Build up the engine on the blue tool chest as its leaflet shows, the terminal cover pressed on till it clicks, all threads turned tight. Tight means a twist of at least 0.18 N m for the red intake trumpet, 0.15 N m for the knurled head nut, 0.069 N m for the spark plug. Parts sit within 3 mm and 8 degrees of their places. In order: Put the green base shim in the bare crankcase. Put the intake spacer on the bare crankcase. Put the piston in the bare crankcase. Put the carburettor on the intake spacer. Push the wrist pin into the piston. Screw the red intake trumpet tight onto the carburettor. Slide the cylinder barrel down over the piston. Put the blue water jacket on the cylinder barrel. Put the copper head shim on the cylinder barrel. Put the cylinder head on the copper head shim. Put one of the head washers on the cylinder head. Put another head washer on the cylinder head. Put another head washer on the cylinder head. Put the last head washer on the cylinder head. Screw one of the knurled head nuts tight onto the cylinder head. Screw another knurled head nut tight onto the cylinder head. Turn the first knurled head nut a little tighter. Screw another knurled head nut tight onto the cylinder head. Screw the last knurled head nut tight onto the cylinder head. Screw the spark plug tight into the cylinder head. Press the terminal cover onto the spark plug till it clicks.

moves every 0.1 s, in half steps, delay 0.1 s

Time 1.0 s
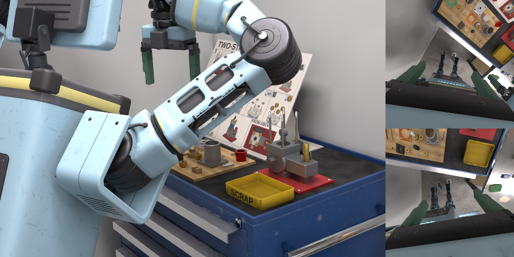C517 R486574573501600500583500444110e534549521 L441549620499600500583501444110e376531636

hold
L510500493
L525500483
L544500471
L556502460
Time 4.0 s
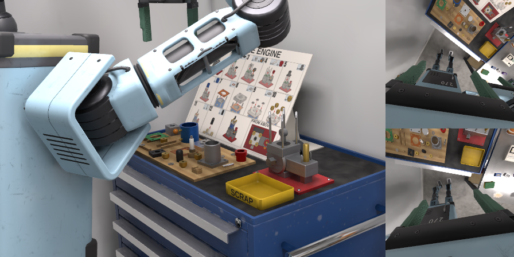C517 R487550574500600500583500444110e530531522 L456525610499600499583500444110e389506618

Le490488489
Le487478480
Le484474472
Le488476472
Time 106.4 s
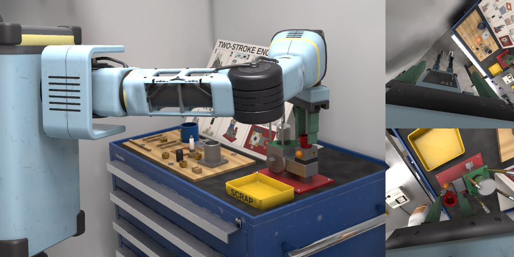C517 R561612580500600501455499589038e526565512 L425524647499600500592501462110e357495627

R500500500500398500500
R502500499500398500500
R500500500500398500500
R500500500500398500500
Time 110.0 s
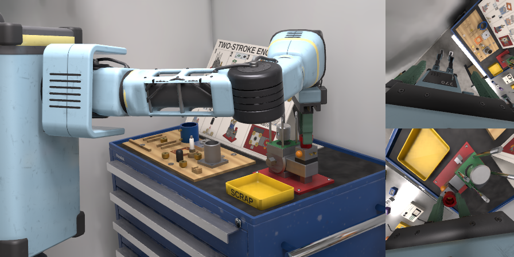C517 R560612580500600500505500600029e526565512 L425524648499600500592501462110e357495627

hold
hold
R500500500500514500500
R500500500500528500500
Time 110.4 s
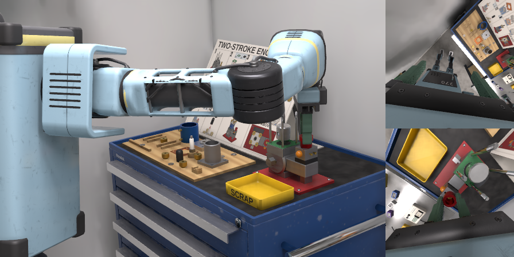C517 R560612580500600500509500600029e526565512 L425524648499600500592501462110e357495627

R500500500500534500500
R500500500500534500500
R500500500500534500500
R500500500500530500500
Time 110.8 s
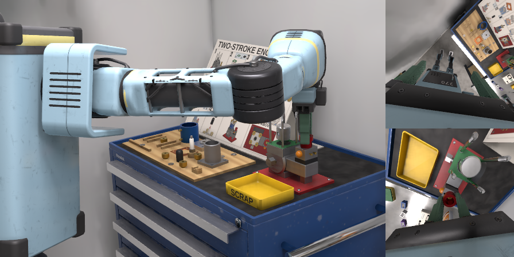C517 R560612580500600500533500594029e526565512 L425524648499600500592501462110e357495627

R500500500500518500500
hold
R500500500500502500500
hold
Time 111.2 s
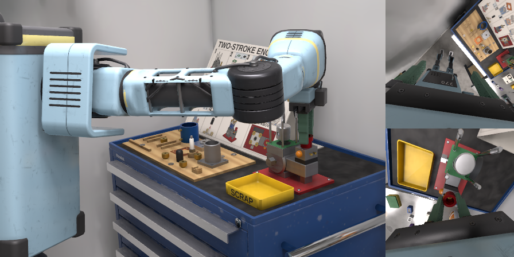C517 R560612580500600500544500590029e526565512 L425524648499600500592501462110e357495627

hold
R500500500500514500500
R500500500500528500500
R500500500500534500500
R500500500500534500500
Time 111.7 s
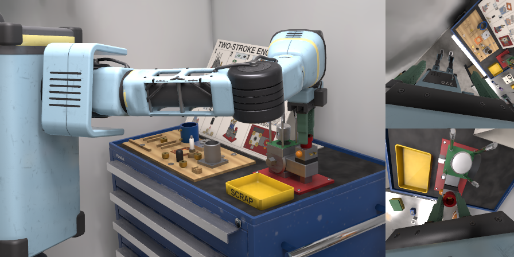C517 R560612580500600500552500585029e526565512 L425524648499600500592501462110e357495627

R500500500500522500500
hold
hold
R500500500500502500510
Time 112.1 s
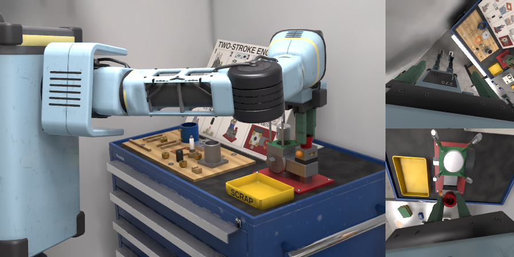C517 R560612580500600500564500577029e526565512 L425524648499600500592501462110e357495627

hold
hold
hold
hold
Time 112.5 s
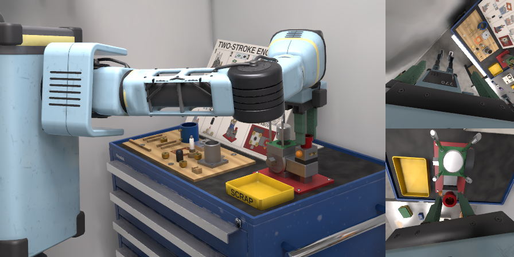C517 R560612580500600500565500576039e526565512 L425524648499600500592501462110e357495627

hold
R500480500
R500456500
R499432503500498500500
R494418505500490500500
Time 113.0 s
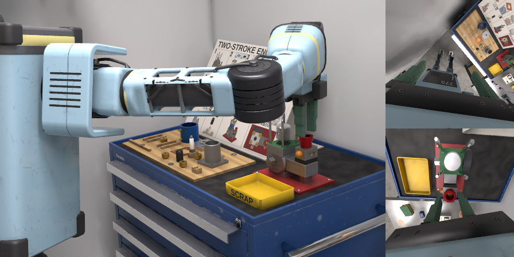C517 R560605580500600500565500576039e526564512 L426524648499600500592501462110e357495627

R480430517500470500500
R464452530500448500503
R454476537500434500500
R450494539500426500504
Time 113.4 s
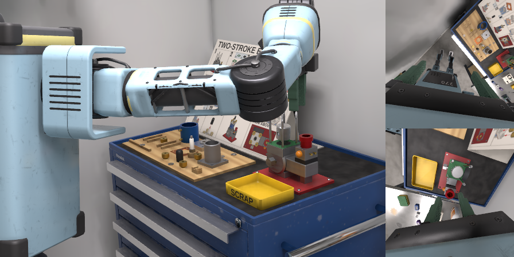C517 R555592584500600501541499591039e527564517 L425524648499600500592501462110e357495627

R448504540500424500500
R449508541500424500505
R449508541500424500500
R448506540498424501500
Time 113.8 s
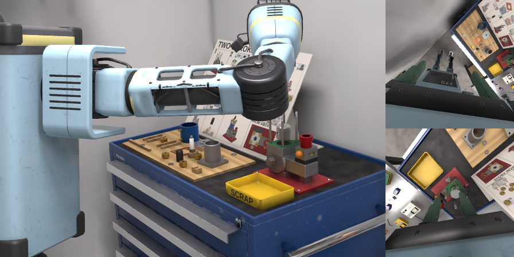C517 R544593593501600500485500599044e529565522 L425524647499600500592501462110e357495627

R448506540500424500500
R449508541501426502500
R450512539501424502500e506502535
R452516538500424500504e506500533
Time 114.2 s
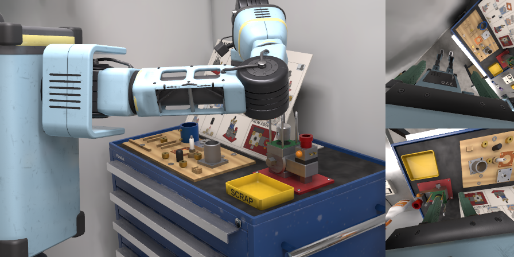C517 R532594602500600500434500575044e531567529 L425524648499600500592501462110e357495627

R455522534500426500500
R456530533500426500500
R458536532500424500500
R460538532500424500500
